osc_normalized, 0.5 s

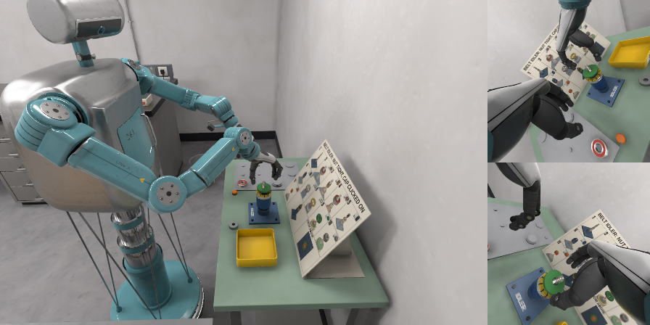R 547 -2 996, -1 -1 -100, 92 39 -1, 70, tips 15 4 124, 21 89 126, 4 89 125. L 477 139 1008, 0 0 -100, -92 39 0, 38, tips 15 -20 124, 21 -73 125, 4 -73 125. Base. Camera 482 -778 1552, -1 85 -53, 100 -1 -3

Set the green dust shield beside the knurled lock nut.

[0.005, 0.003, -0.191, 0.000, 0.000, 0.000, -0.46, 0.000, 0.000, 0.000, 0.000, 0.000, 0.000, 0.000, 0.000, 0.000, 0.000, 0.000, 0.000, 0.000, 0.000, 0.000, 0.20, 0.000, 0.000, 0.000, 0.000, 0.000, 0.000, 0.000, 0.000, 0.000, 0.000, 0.000, 0.000]
